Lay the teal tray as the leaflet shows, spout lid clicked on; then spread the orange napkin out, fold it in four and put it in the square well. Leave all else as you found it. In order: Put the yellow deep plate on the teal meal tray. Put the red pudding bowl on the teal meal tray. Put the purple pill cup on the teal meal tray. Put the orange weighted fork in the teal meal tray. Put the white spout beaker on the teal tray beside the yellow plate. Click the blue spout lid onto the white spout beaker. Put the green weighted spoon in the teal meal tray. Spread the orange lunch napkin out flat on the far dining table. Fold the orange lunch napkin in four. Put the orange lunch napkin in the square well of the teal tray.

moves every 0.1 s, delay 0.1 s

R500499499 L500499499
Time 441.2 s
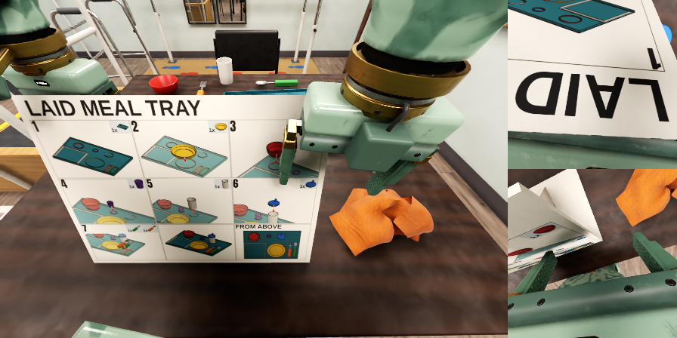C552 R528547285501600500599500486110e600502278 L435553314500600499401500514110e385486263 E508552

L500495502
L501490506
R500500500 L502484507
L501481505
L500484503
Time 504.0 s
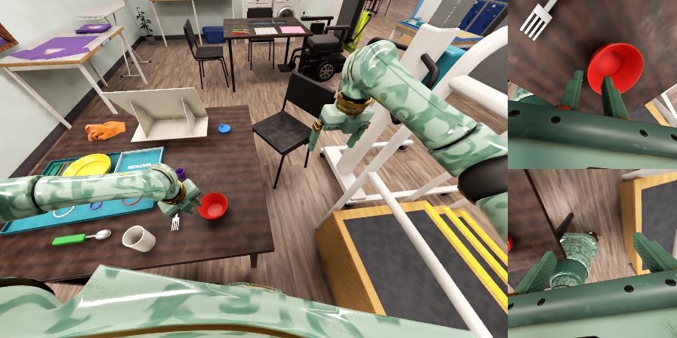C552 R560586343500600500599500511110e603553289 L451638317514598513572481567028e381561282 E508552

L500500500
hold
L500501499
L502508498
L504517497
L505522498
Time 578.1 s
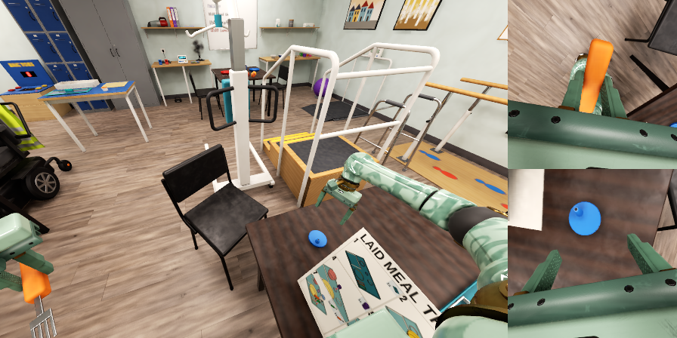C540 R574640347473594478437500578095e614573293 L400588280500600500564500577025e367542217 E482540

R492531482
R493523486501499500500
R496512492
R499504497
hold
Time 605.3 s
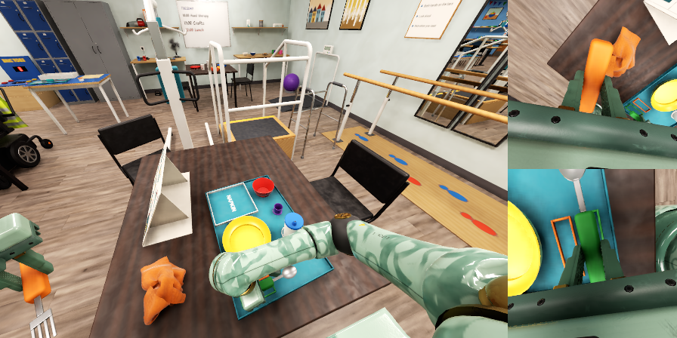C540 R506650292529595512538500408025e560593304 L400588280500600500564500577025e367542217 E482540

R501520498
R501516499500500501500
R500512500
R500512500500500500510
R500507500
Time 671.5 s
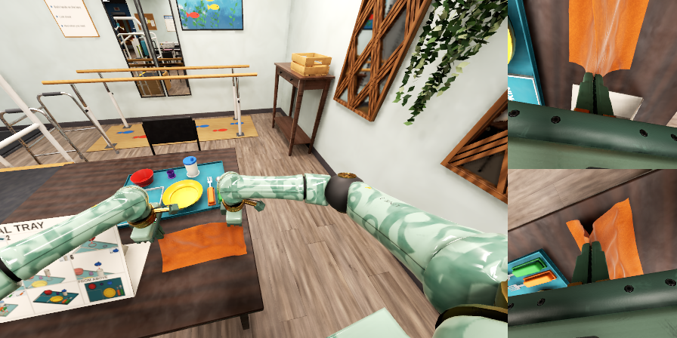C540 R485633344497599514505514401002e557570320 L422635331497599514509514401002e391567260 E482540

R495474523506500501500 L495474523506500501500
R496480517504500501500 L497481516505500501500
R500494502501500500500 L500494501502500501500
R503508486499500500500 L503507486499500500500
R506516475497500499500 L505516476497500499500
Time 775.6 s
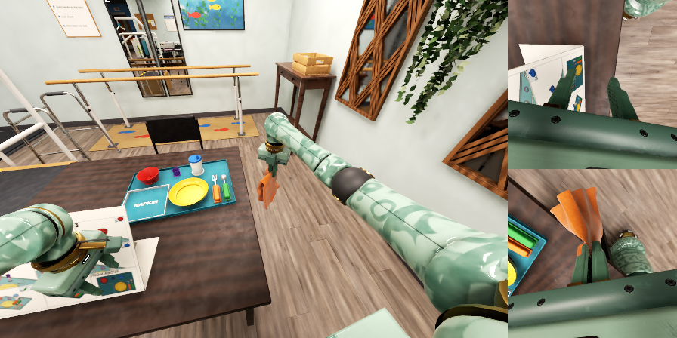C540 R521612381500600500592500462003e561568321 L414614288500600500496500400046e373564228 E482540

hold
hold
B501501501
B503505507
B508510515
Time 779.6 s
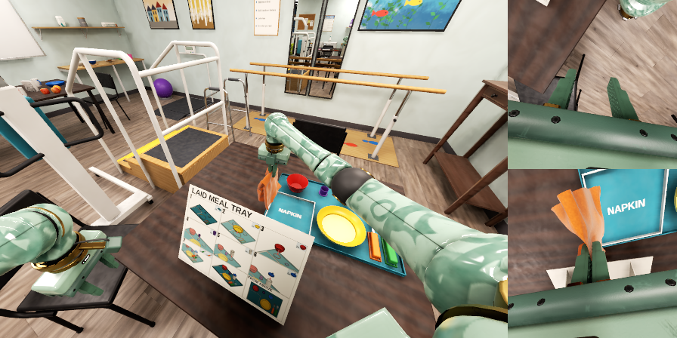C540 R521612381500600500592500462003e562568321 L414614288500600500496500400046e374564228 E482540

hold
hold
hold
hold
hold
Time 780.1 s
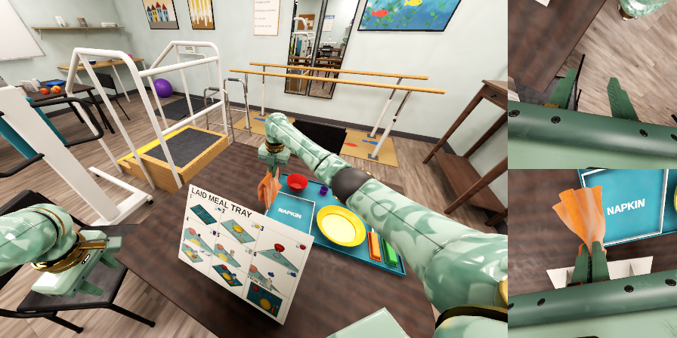C540 R521612381500600500592500462003e561568321 L414614288500600500496500400046e373564228 E482540

hold
R500507499
R501514498
R501518498
R501515498
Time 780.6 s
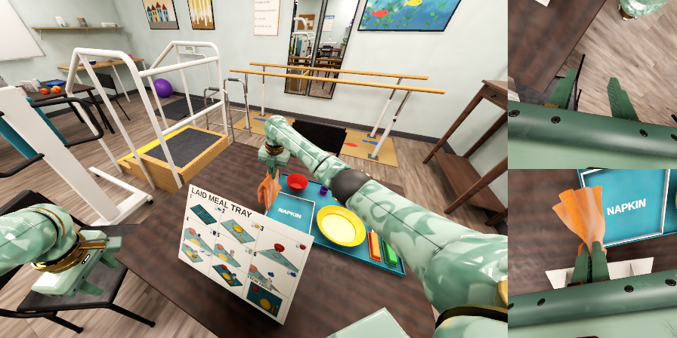C540 R521615380500600500592500462003e561569320 L414614288500600500496500400046e373564228 E482540

R501510498
hold
hold
hold
hold
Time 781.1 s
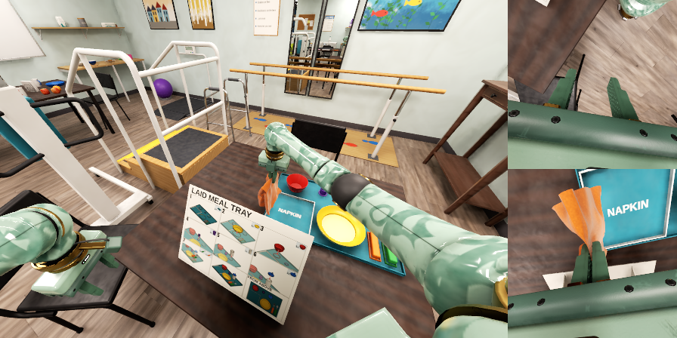C540 R522619380500600500592500461003e562571319 L414614288500600500496500400046e373564228 E482540

hold
hold
hold
hold
hold
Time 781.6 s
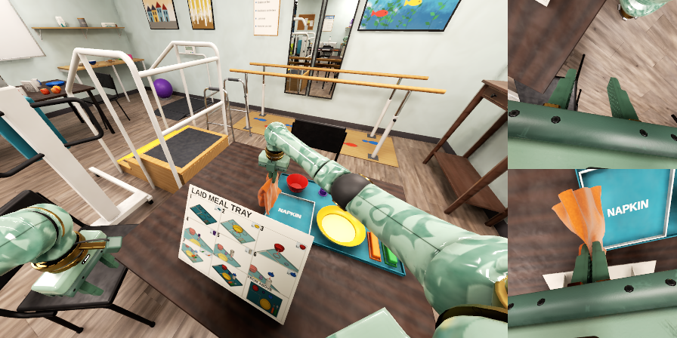C540 R522619380500600500592500461003e562571320 L414614288500600500496500400046e373564228 E482540

hold
R500511500
R501523501
R505529499501500502500
R511528496503500504500
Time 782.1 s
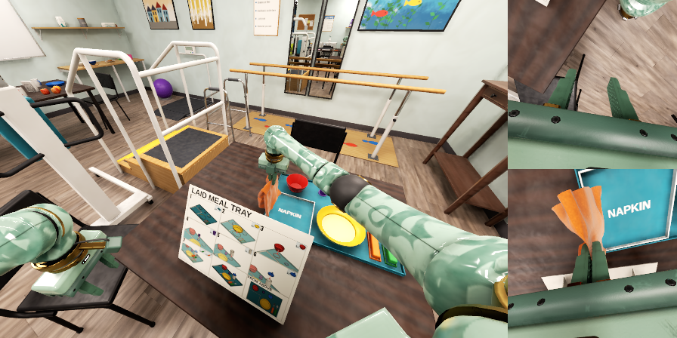C540 R522625380500600499592500462003e561573318 L414614288500600500496500400046e373564228 E482540

R517525493503500507500
R520521492503500508500
R521521491503500508500
R521520491503500507500
R521520491503500508500
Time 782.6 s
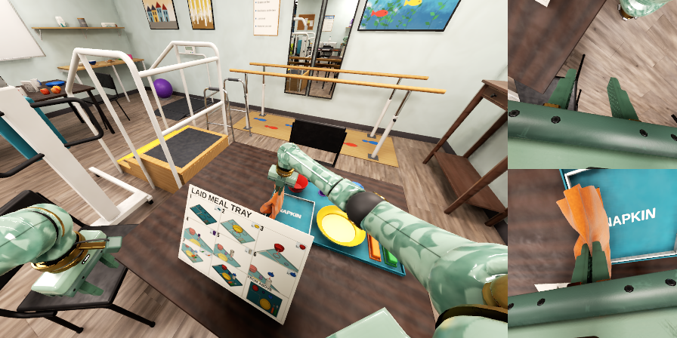C540 R531638377488599505591513462003e576583310 L414614288500600500496500400046e373564228 E482540

R521519491503500508500
R521518491504500508500
R520516492504500507500
R519514492503500507500
R519514492503500507500
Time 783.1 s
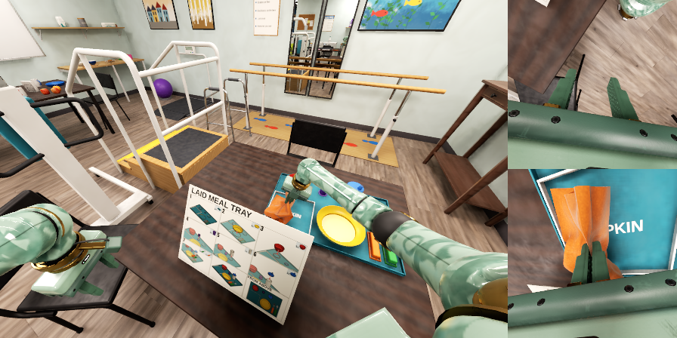C540 R541647372475596511589527463003e589588301 L414614288500600500496500400046e373564228 E482540

R519513492503500507500
R519513492503500507500
R519512492503500507500
R519512491503500507500
R519511492503500507500
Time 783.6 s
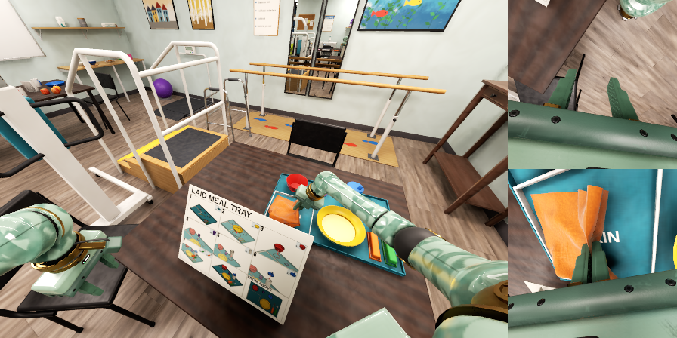C540 R551654368463592516585540465003e598590292 L414614288500600500496500400046e373564228 E482540

R516510493502500506500
R510507496501500504500
R504503498501500501500
hold
hold
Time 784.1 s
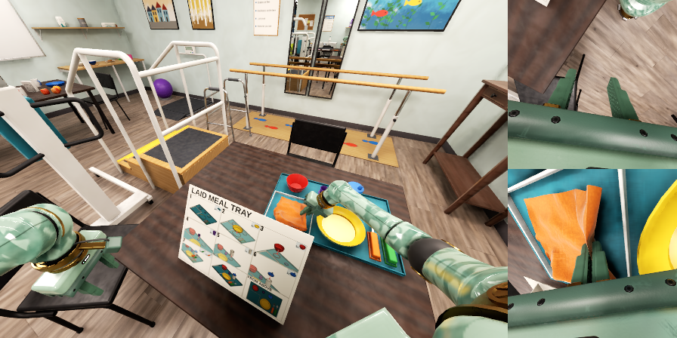C540 R557658366457588518582547466003e601591288 L414614288500600500496500400046e373564228 E482540

R505498497500500500523
R509495496500500500530
R511488495499500499500
R510481495498500497500
R510473496497500495500
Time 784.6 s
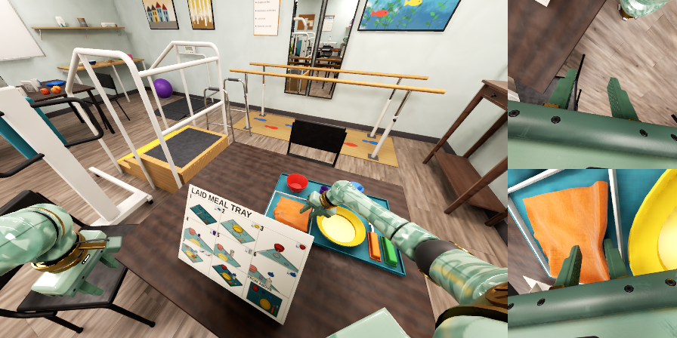C540 R559656365458589518582546466033e604590287 L414614288500600500496500400046e373564228 E482540

R510469496497500494500
R510465496497500493500
R508464497497500494500
R505459499
R502456499499499499500
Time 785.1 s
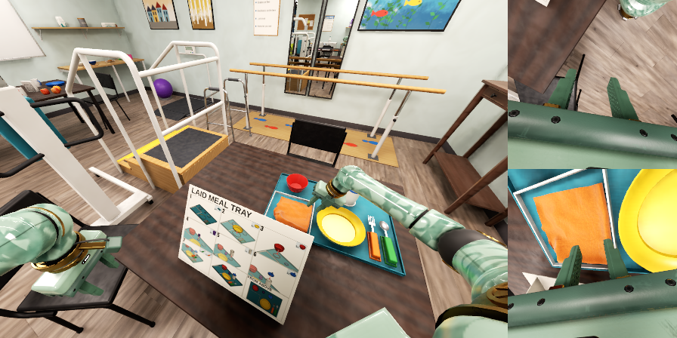C540 R565638362468594514586535463033e613578289 L414614288500600500496500400046e373564228 E482540

R501457500
R500466500
R500480500500500500500
hold
hold
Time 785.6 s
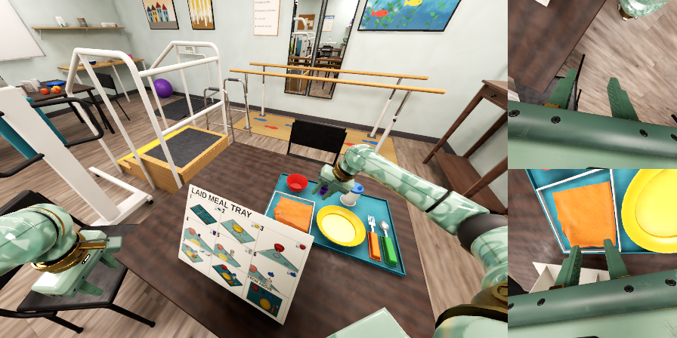C540 R565622362469594513587534464033e617571291 L414614288500600500496500400046e373564228 E482540

hold
R500499500
hold
hold
hold
hold
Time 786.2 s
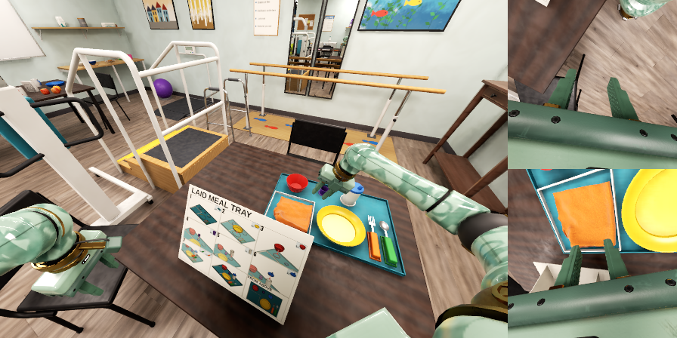C540 R565621362468594513587534464033e617571291 L414614288500600500496500400046e373564228 E482540

hold
hold
hold
hold
hold
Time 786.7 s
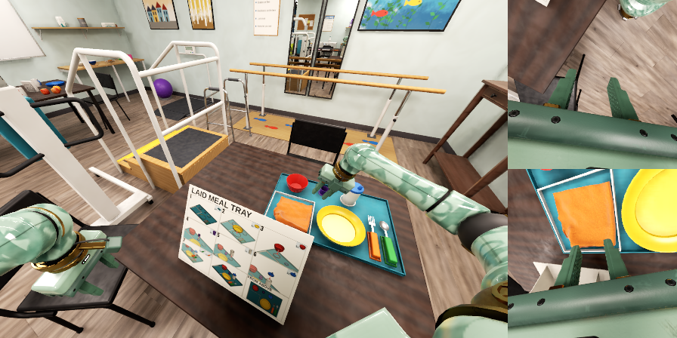C540 R565621362468594513587534464033e617571291 L414614288500600500496500400046e373564228 E482540

done
